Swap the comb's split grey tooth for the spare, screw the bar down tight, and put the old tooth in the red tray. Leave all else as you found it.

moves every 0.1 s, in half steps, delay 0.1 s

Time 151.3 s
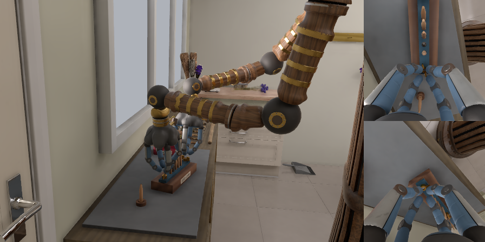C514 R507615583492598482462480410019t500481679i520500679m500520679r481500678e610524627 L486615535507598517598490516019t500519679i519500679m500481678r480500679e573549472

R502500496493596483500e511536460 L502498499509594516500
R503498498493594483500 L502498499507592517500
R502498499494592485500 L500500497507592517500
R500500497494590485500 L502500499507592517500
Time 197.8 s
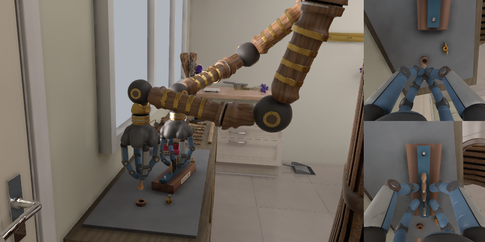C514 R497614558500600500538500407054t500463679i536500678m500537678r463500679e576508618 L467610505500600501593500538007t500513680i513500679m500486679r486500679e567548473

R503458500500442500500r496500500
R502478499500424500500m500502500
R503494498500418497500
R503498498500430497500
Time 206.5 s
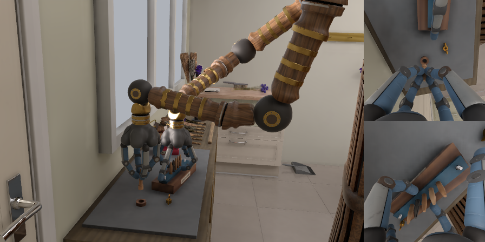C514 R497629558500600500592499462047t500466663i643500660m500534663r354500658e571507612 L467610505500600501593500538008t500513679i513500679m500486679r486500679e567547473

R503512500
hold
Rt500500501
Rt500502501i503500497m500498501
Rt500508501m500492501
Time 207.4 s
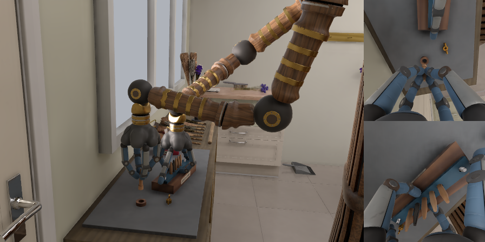C514 R497630558500600500592500462029t500476663i642500661m500524663r354500658e571508611 L467610505500600501593500538008t500513679i513500679m500486679r486500679e567547473

Rt500504496i501500499m500495495r503500502
Rt500507495i497500503m500491493r507500506
Ri494500505m500490493r508500507
Ri492500506r508500506
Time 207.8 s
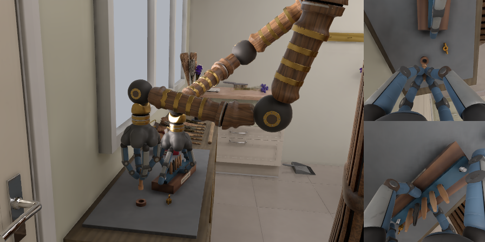C514 R497630558500600500592500462027t500477662i640500663m500524662r359500661e571508611 L467610505500600501593500538008t500513679i513500679m500486679r486500679e567547473

Ri492500506r508500506
Ri493500505r508500506
Rr508500505
hold
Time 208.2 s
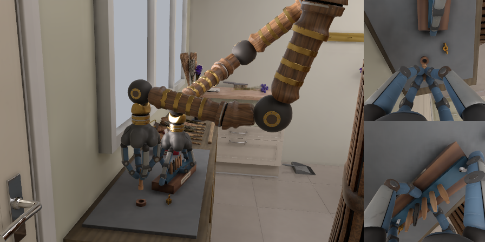C514 R497630558500600500592500462027t500477662i636500666m500524662r364500666e571508611 L467610505500600501593500538008t500513679i513500679m500486679r486500679e567547473

R502498499
R502494499i493500505r508500505
R502488499e493490500 Lm498510495
R503484500
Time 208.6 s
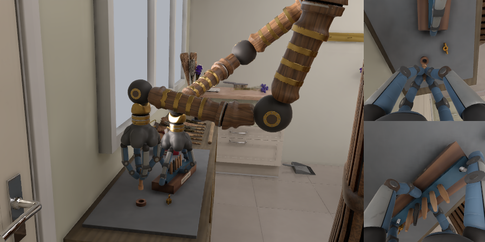C514 R497630558500600500592500462027t500477662i636500666m500524662r366500667e571508611 L467610505500600501593500538008t500513679i513500679m500486679r486500679e567547473

R501484502
R501486502
R502490499
hold
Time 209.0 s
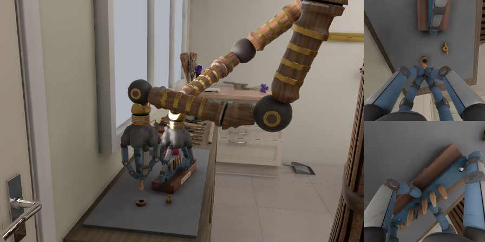C514 R497627558500600500592500462027t500477663i636500666m500524662r366500667e571506613 L467610505500600501593500538008t500513679i513500679m500486679r486500679e567547473

hold
R503498500
R503496500
R503488500
R503478500
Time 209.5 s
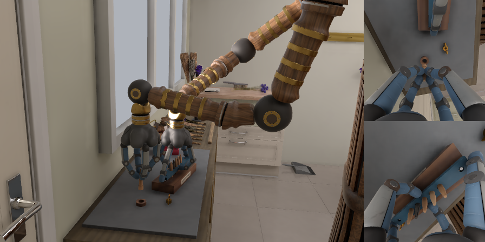C514 R497626558500600500592500462027t500477663i636500666m500524662r366500667e571506613 L467610505500600501593500538008t500513679i513500679m500486679r486500679e567547473

R503466500
R503458500
R503452500
R502452499
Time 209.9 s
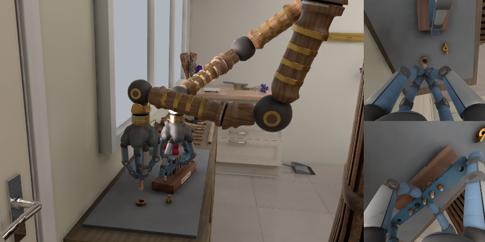C514 R497619558500600500592500462027t500477663i636500666m500524662r366500667e571502617 L467610505500600501593500538008t500513679i513500679m500486679r486500679e567547473

R502460499
R503470500
R502484499
R502494499
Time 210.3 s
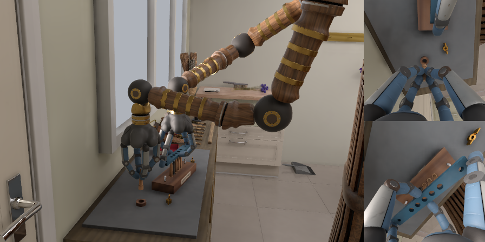C514 R497611558500600500592500462027t500477663i636500666m500524662r366500667e571500620 L467610505500600501593500538008t500513679i513500679m500486679r486500679e567547473

hold
hold
hold
R503498515500502500500t500507495m500491495r508500505e498494504
R501498533500506500500e505494514
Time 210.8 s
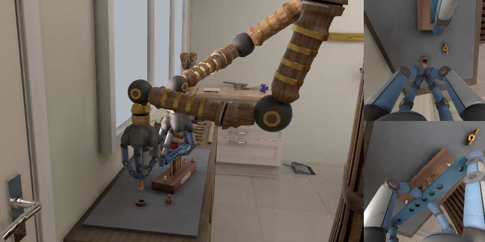C514 R497611558500600500592500462027t500477663i636500666m500524662r366500667e571499621 L467610505500600501593500538008t500513679i513500679m500486679r486500679e567547473

R499498562500512500500e516496526
R500500583500516500500e526496533
R498498599500520500500e530494535
R497498604500520500500e531496534
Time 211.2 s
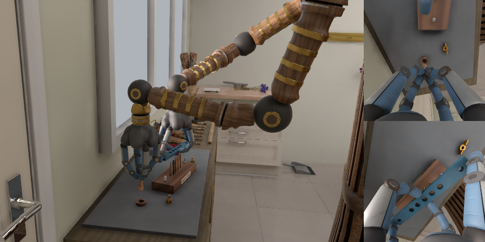C514 R496611573500600500588500453027t500477662i636500666m500524662r366500667e576498628 L467610505500600501593500538008t500513679i513500679m500486679r486500679e567547473

R497498604500520500500e527496532
R498502602500520500500e524496527
R497512597501520502500e520502515
R499526589503518500500e514510502
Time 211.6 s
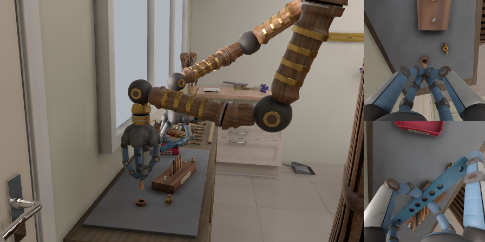C514 R495612596500600499580500440027t500477662i636500666m500524662r366500667e583498635 L467609505500600501593500538008t500513679i513500679m500486679r486500679e567547473

R500548563502514499500e501520484
R500564539501508502500e491530470
R500574514e487536458
R501574502e479538449
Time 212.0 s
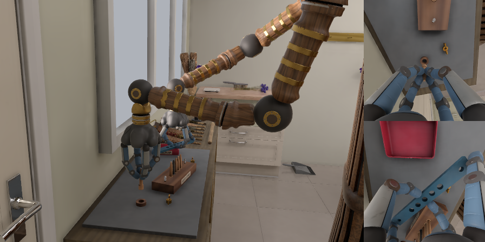C514 R495624609500600500574500433027t500477662i636500666m500524662r366500667e583503630 L467609505500600501593500538008t500513679i513500679m500486679r486500679e567547473

R504562495e480530453
R502544496
R502530496
R503520498t500505497i497500502m499493496r506500504
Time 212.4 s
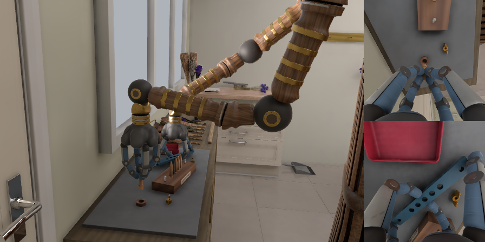C514 R495636609500600500574500433027t500477662i636500666m500524662r366500667e581508623 L467610505500600501593500538008t500513679i513500679m500486679r486500679e567547473

R503510498500500500500t500502499i498500501m500497499r502500501
Rt500499500i499500500m500501500r501500500
Rt500499500i498500501m500501500r501500500
Rt500498499i503500498m500502499r501500501
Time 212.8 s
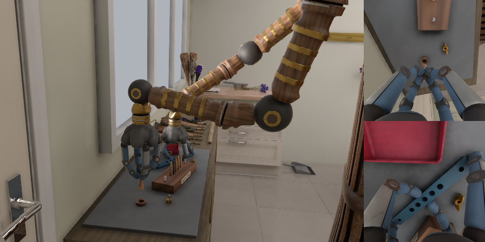C514 R495638609500600500574500433030t500476663i636500666m500525663r365500666e580509622 L467609505500600501593500538008t500513679i513500679m500486679r486500679e567547473

Rt500498499i505500497m500502499
Rt500494500i502500499m500506500
Rt500492501i502500498m500507501r496500497
Rm500506500r493500495
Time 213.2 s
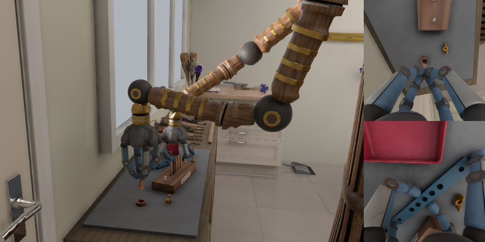C514 R495639609500600499574500433038t500471662i640500663m500529663r364500666e581509622 L467609505500600501593500538008t500513679i513500679m500486679r486500679e567547473

Ri502500498m500503500r492500494 L502498499
Ri506500495r491500493
Ri505500496r496500496
Rt500499500r498500498
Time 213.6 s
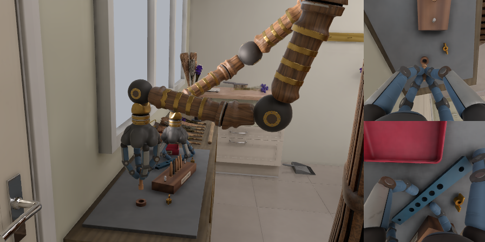C514 R495639609500600500574500433046t500467663i642500661m500533663r356500659e581509622 L467609505500600501593500538008t500513679i513500679m500486679r486500679e567547473

Rr499500499
Rr497500498
R502496499r496500496
R502486499r498500498
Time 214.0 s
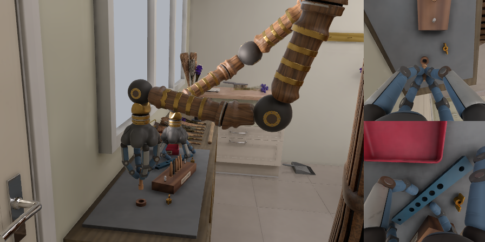C514 R495639609500600500574500433047t500466663i646500658m500533663r356500659e580509621 L467609505500600501593500538008t500513679i513500679m500486679r486500679e567547473

R502472499
R503454500
R504438499
R502422499e506464540
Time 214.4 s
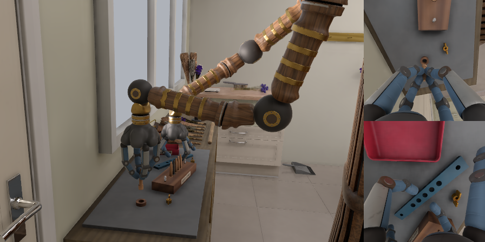C514 R495631609500600500574500433047t500466663i646500658m500533663r354500657e583505628 L467609505500600501593500538008t500513679i513500679m500486679r486500679e567547473

R502412496e503458542
R502412486499504498500e501462533
R501420470499508498500e498470521
R501442443499514498500e487484502
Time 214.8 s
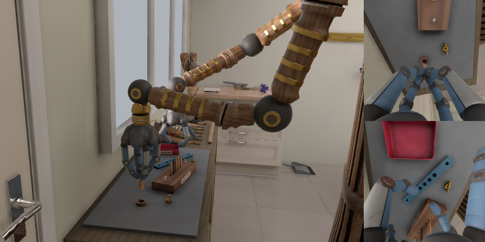C514 R495615608499600500573501432047t500466663i646500658m500533663r354500657e585499636 L467609505500600501593500538008t500513679i513500679m500486679r486500679e567547473

R501468421499518498500
R501488411500520500500
R500496417502520499500
R501498438500514500500
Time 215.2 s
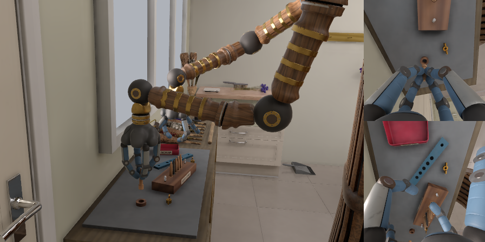C514 R495607591499600500563500422047t500466663i646500658m500533663r354500657e582498633 L467609505500600501593500538008t500513679i513500679m500486679r486500679e567548473

R501498460499508498500
R503500481499504498500
hold
hold
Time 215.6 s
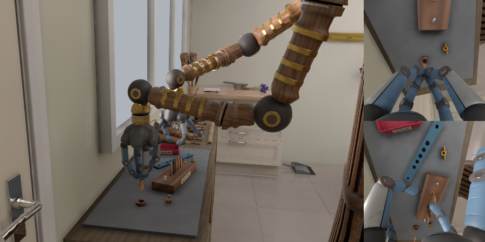C514 R495607584501600500558500418047t500466663i646500658m500533663r354500657e580500630 L467609505500600501593500538008t500513679i513500679m500486679r486500679e567547473

hold
Rt500500501
Rt500491507i495500504m500510507r505500504
Rt500469516i484500512m500533517r517500512
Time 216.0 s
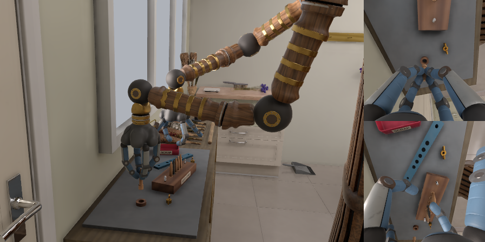C514 R495607584500600500558500419050t500464665i645500659m500535664r354500658e580500631 L467609505500600501593500538008t500513679i513500679m500486679r486500679e567548473

Rt500445517i472500517m500559518r528500518
Rt500438509i470500516m500560509r530500517
Rt500459501m500541500r522500511
Rt500476497i489500505m500524496 Li494499497m498510494
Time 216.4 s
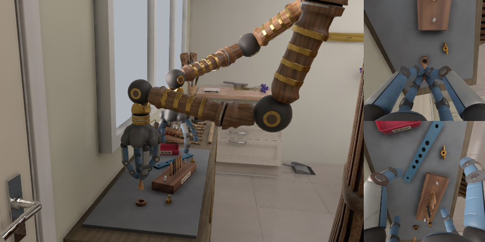C514 R495607584500600500558500419179t500399681i614500677m500598681r386500677e580500631 L467609505500600501593500538008t500513679i513500679m500486679r486500679e567548473

Rt500491498
hold
hold
R503498498501502502500t500510500i495500500m500495500r505500500
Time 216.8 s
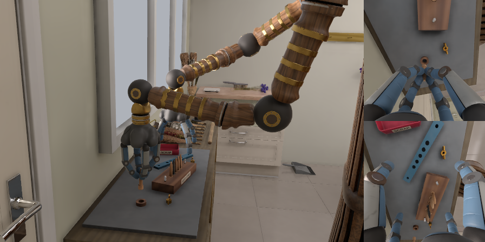C514 R495607584500600500558500419195t500390679i610500679m500609679r390500679e580500631 L467609505500600501593500538008t500513679i513500679m500486679r486500679e567548473

R502498496t500513500i489500500m500489500r511500500
R501498492i489500500m500488500r512500500
R502498489t500507500i489500500m500489500r511500500
R504500488500502500500t500505500i489500500m500489500r511500500
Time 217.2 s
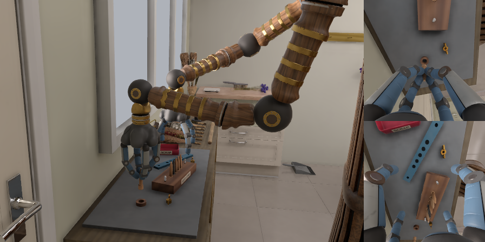C514 R495607583500600500557500418174t500403679i599500679m500597679r402500679e580500630 L467609505500600501593500538008t500513679i513500679m500486679r486500679e567548473

R502500486500504500500t500505500i489500500m500489500r511500500
R501498484500504500500t500505500i489500500m500489500r511500500
R502498482500504500500t500506500i489500500m500489500r511500500
R502500479500504500500t500507500i489500500m500488500r512500500
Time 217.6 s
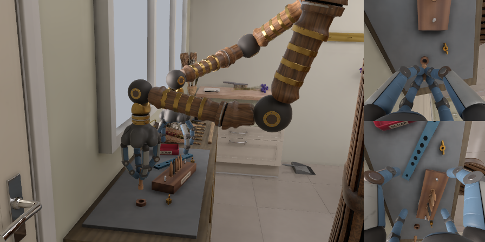C514 R495607579500600500555500416152t500411679i584500679m500583679r416500679e579501629 L467609505500600501593500538008t500513679i513500679m500486679r486500679e567547473

R503500476500504500500t500508500i489500500m500488500r512500500e486498488
R500498473500504500500t500509500i489500500m500488500r512500500
R501498470500506500500t500509500i489500500m500488500r512500500
R504500471500506500500t500509500i488500500m500488500r512500500
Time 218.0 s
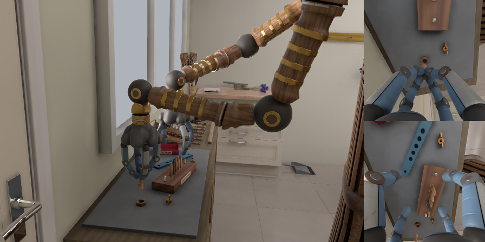C514 R494608574500600500552500414127t500421679i571500679m500569679r430500679e577501626 L467609505500600501593500538008t500513679i513500679m500486679r486500679e567547473

R504500471500506500500t500509500i488500500m500488500r512500500
R501500470498506501500t500509500i488500500m500488500r512500500
R501500470498506501500t500511500i488500500m500488500r512500500
R503500469500506500500t500512500i487500500m500488500r512500500
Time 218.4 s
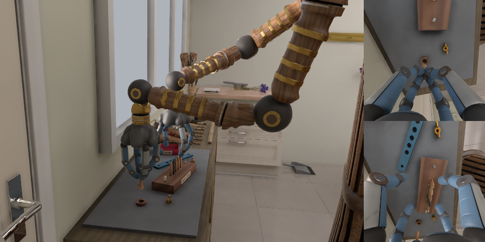C514 R494608568500600500548500412105t500431679i559500679m500557679r443500679e576502624 L467609505500600501593500538008t500513679i513500679m500486679r486500679e567547473

R503500469500506500500t500512500i487500500m500487500r513500500
R502500472500506500500t500513500i487500500m500487500r513500500 Lr510499495
R502500472500506500500t500513500i487500500m500487500r513500500
R503500473501504502500t500513500i487500500m500487500r513500500
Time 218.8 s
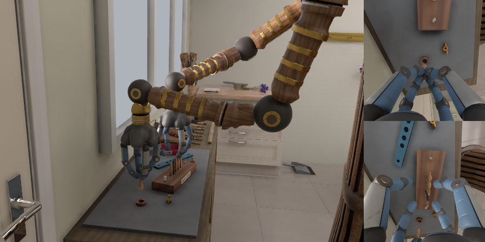C514 R494608562500600500544500410075t500447679i544500679m500542679r458500679e574504620 L467609505500600501593500538008t500513679i513500679m500486679r486500679e567547473

R503500476501504502500t500513500i487500500m500487500r513500500
R502500479500504500500t500514499i486500499m500487499r513500499
R502500482500504500500t500514499i488500499m500493499r507500499
R503498483t500513499i493500499m500494499r506500499
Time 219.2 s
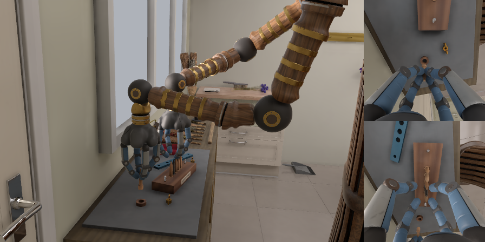C514 R494609556500600500541500409040t500466679i526500679m500526679r474500679e573505617 L467609505500600501593500538008t500513679i513500679m500486679r486500679e567547473

R502498486500502500500t500511500i496500500m500497500r504500500
R502498489t500501499i495500498m500494498r506500498
R503500490500502500500t500501500i499500500m500499500r501500500
Rt500501500i499500500m500499500r501500500
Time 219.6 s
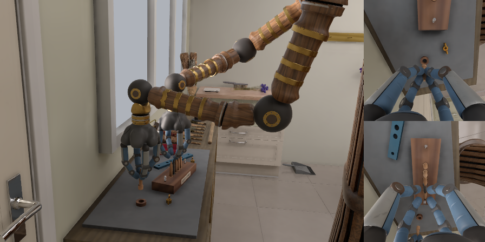C514 R494609554500600500540500408028t500474678i522500678m500522678r478500678e572506615 L467609505500600501593500538008t500513679i513500679m500486679r486500679e567547473

R502498496498502501500t500507498i494500497m500494497r506500497
Rt500501501i501500501m500501501r500500501
R502498499500500500500t500500501i499500500m500499500r501500500
R503498500t500503499i495500498m500495498r505500498
Rt500501500i502500501m500502501r498500501
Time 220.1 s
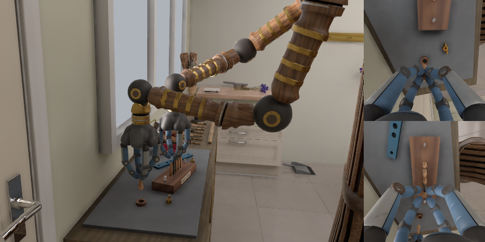C514 R494609553500600500539500408024t500476679i520500678m500520678r480500678e572506615 L467609505500600501593500538008t500513679i513500679m500486679r486500679e567547473

hold
hold
R503512498e494498492
R505526497
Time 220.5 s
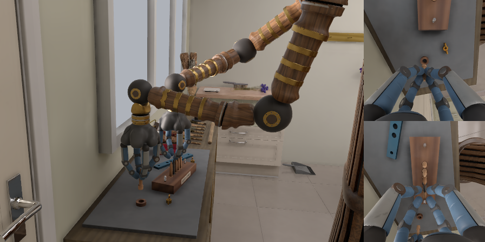C514 R494609553500600500539500408024t500477679i522500679m500522679r478500679e572506615 L467609505500600501593500538008t500513679i513500679m500486679r486500679e567547473

R503536498
R504540499
R504534499
R503524500
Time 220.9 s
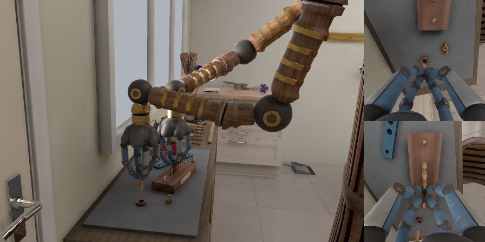C514 R495616553500600500539500408025t500477679i522500679m500522679r478500679e572508612 L467609505500600501593500538008t500513679i513500679m500486679r486500679e567547473

R503512500
hold
R503498500
Rt500502500i497500500m500497500r503500500
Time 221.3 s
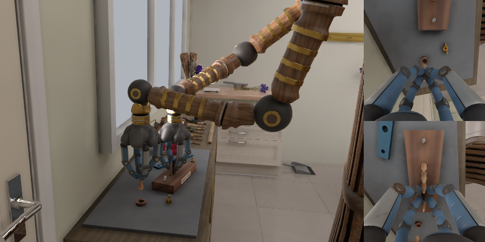C514 R495620552500600500539500408025t500477679i522500679m500522679r478500679e572510610 L467609505500600501593500538008t500513679i513500679m500486679r486500679e567547473

Rt500505500i495500500m500495500r505500500
Ri495500500m500495500r505500500
Rt500505500i494500500m500495500r505500500
Rt500505500i494500500m500495500r505500500 Lm498509495r510499494
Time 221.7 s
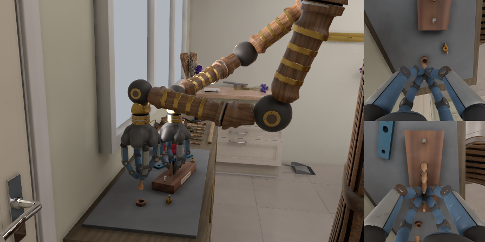C514 R495620553500600500539500408016t500482679i518500679m500518679r482500679e572510610 L467609505500600501593500538008t500513679i513500679m500486679r486500679e567547473

Ri494500500m500494500r506500500
Rt500505500i494500499m500494499r506500499
Rt500501500i497500499m500498499r502500499
Rt500505497i491500495m500493495r508500495
